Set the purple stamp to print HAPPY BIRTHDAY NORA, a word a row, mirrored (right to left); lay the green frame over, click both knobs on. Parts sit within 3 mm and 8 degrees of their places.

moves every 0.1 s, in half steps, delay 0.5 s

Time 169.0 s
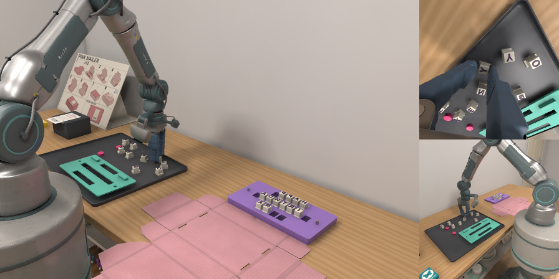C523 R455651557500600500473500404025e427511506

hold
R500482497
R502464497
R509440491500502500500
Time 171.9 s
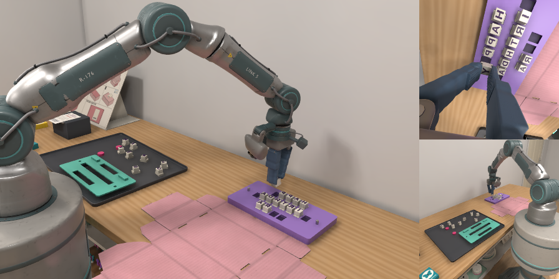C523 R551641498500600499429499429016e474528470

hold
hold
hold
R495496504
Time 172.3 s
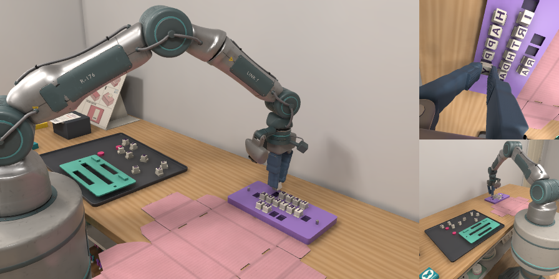C523 R551642498500600499429499430016e474528470

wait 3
R498508499
R498518499499500502500
R497522500
R497518500
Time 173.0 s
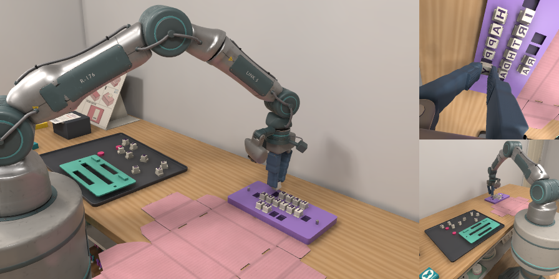C523 R551642499500600499429499430016e474528470

R497514500
R497510500
R497508500
R497506500
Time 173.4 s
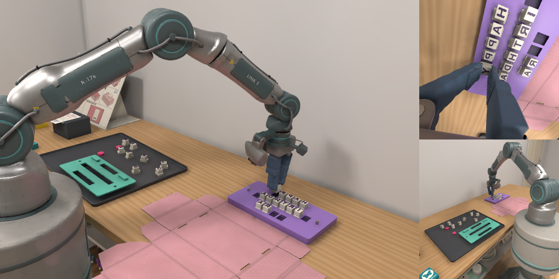C523 R551646499499600498429498430016e475531471

R497502500
hold
hold
R496500499500500500510
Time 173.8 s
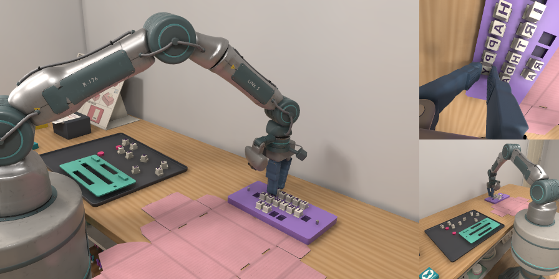C523 R551649499500600498429499430016e476532471

R496500499500500500506
hold
hold
hold
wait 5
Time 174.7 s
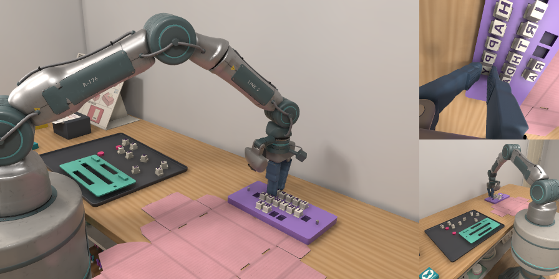C523 R551649499500600499429499430016e476533471

hold
R497490498
R497480498
R493468503501500498503
R476456513500502500500
R454448524500506500500
R424458539500512500500
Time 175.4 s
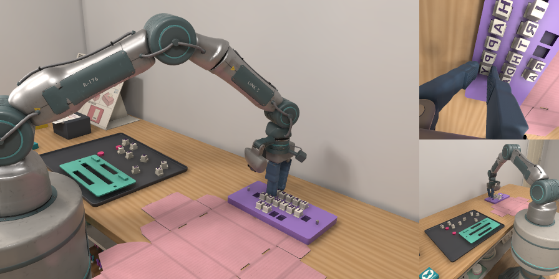C523 R551649498499600498429498430022e476532471

R399472554500516500500
R389484561500518500500
R387490560500520500500
R388494558500522500500
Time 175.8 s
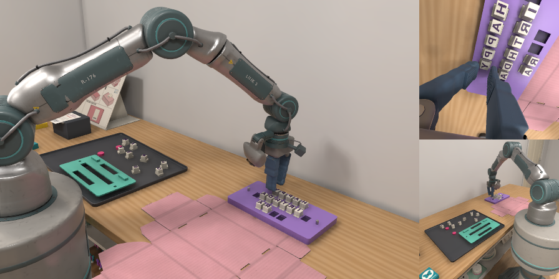C523 R548642500499600499428499430025e471525471

R388496558500522503500
R388498558500522503500
R388498558502524501500
R387498560502524501500
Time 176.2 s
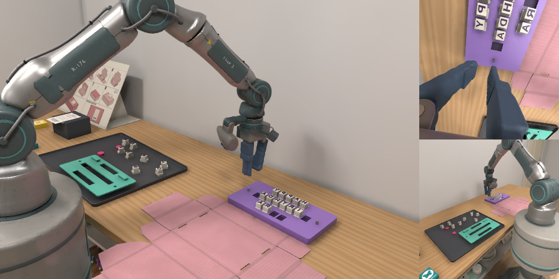C523 R527637511500600499420500440025e459512477

R387498560502522501500
R388502558500520500500
R391506558499518502500
R400514552500516503500
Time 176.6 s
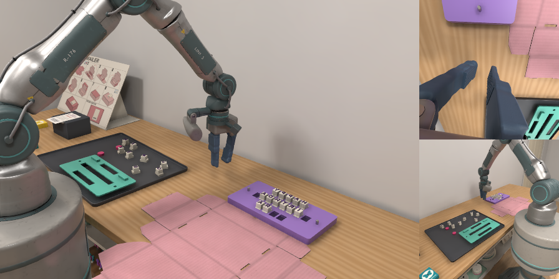C523 R503637524500600499411500454025e446505484

R413522544502512501500
R439528531502508501500
R464528516
R487522505502502501500
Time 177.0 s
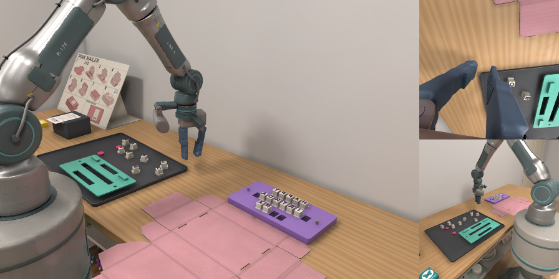C523 R478638537501600499405501469025e434502491

R496512499502502501500
R500506497
hold
R501498498
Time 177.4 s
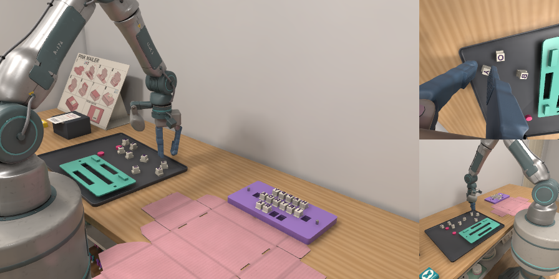C523 R462643546501600499403500477025e429504497

hold
hold
hold
hold
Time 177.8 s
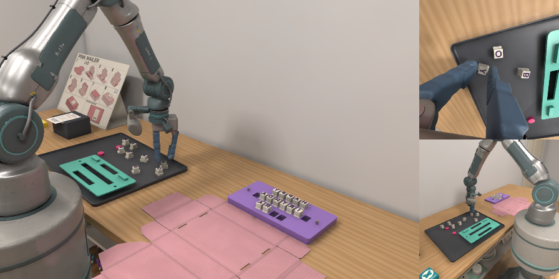C523 R461646546500600500402500478025e430505499

R501498496
R502498494
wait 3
R498508499500498500500
R498518499
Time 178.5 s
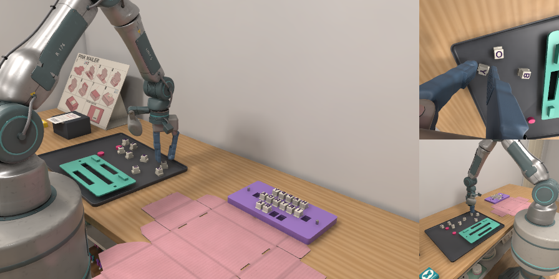C523 R461646546500600500402500478025e430505498

R498520499
R500514497
R500510497
R500506497
hold
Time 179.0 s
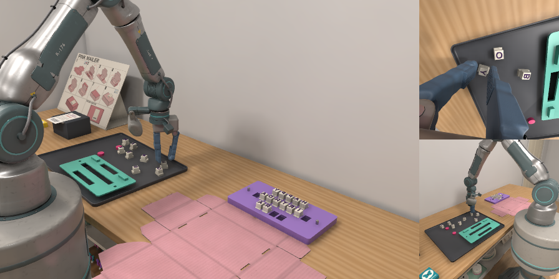C523 R461648546500600500403500477025e431506500

R500498497
R500498497500500500475
hold
hold
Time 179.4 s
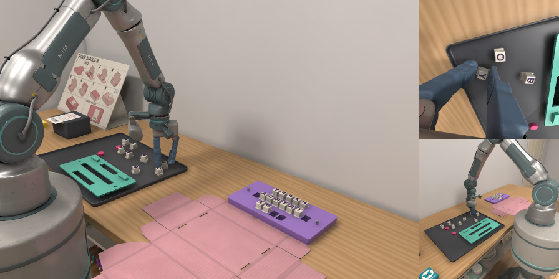C523 R461651546500600500403500477025e431508501

hold
hold
hold
R500482497
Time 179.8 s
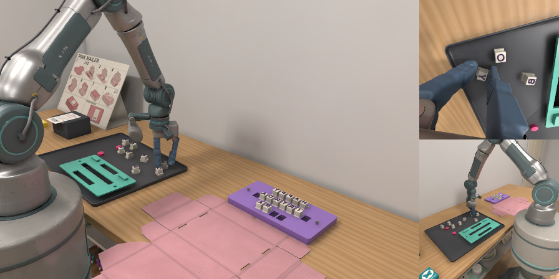C523 R461652546500600500403500477021e432508501

R501464498
R507442493500510500500
R520430485500524500500
R547436472500542500500
R569454458500556500500
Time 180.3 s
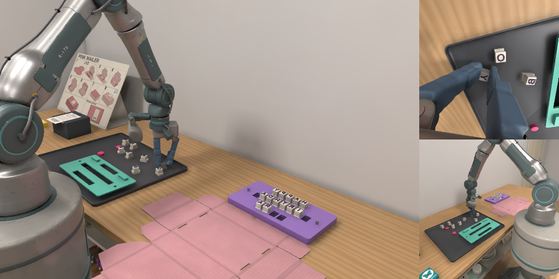C523 R461651546500600500403500477016e431508501

R577472454500562500500
R573484456500564500500
R568490459498566499500
R563494459498566499500
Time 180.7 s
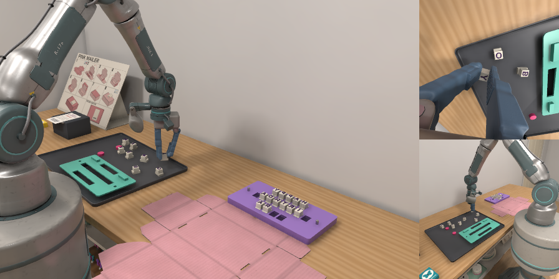C523 R465639544500600500401500489016e430501493

R562494460500564497500
R561496462500564497500
R560498464498566499500
R557498464498566499500
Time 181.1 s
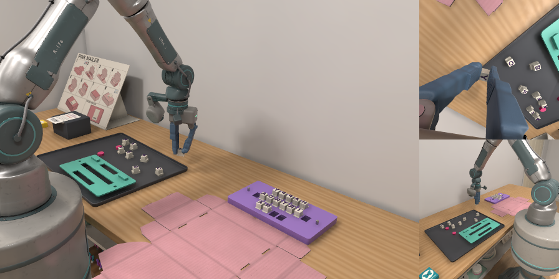C523 R481634535499600501407499536016e437500486

R557498464500566497500
R557498464500566497500
R560498464500566500500
R560498464500566500500
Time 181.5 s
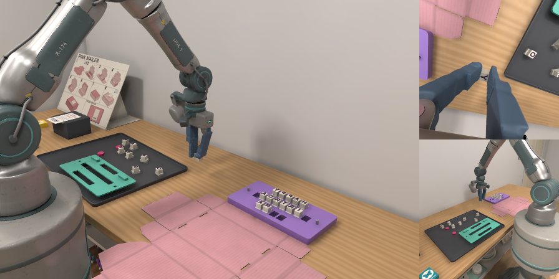C523 R494633527500600500435500576016e443502482

R561498462498566499500
R563498459498564499500
R569504458498564499500
R572506457500564497500
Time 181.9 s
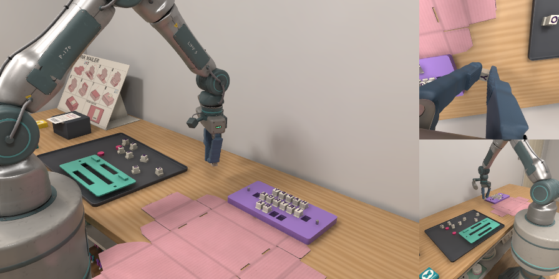C523 R507634519500600500479500598016e450505479

R572514457500560497500
R569518458498552499500
R551526470498540499500
R528528481500526497500
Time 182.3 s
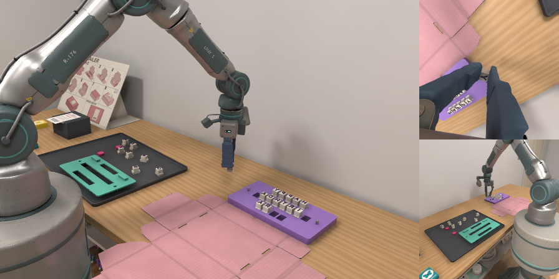C523 R521634511500600500528500596016e458510475

R510522492500512497500
R501512498
hold
R497498500
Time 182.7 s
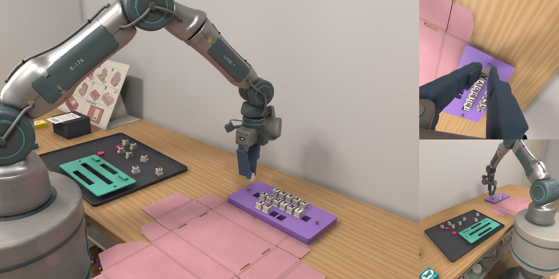C523 R537638502500600499565501576016e467518471

R497498500
hold
hold
hold
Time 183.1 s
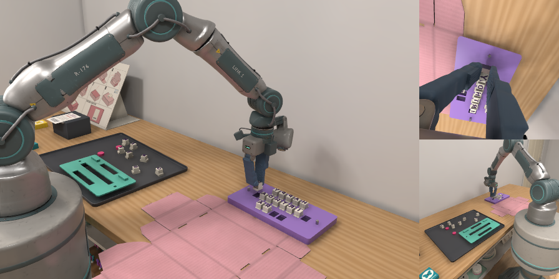C523 R539642500500600499571501570016e468521471

hold
hold
R496496502
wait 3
R497506500
R497516500
R497520500
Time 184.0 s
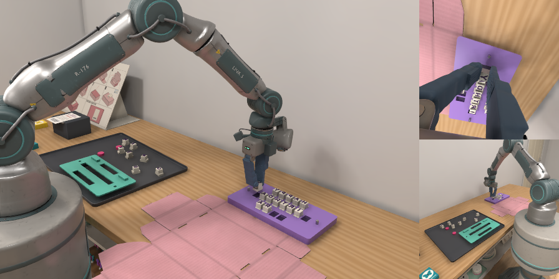C523 R539643500500600499571500570016e468520471

R498516499
R498512499
R497510500
R497510500
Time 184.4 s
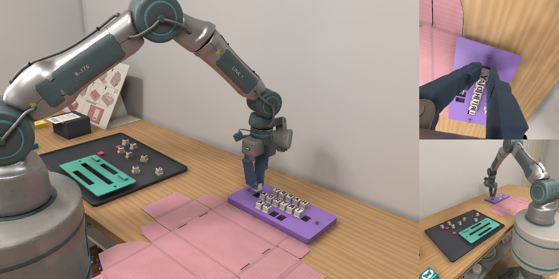C523 R539644501500600499571500570016e469521472

R497510500
hold
hold
R497498500500500500510
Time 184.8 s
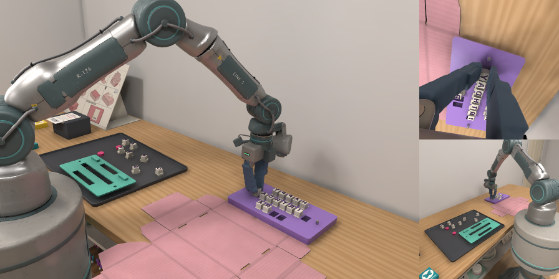C523 R539648500500600499571500570016e470523472

R497498500500500500506
hold
hold
R497498500
hold
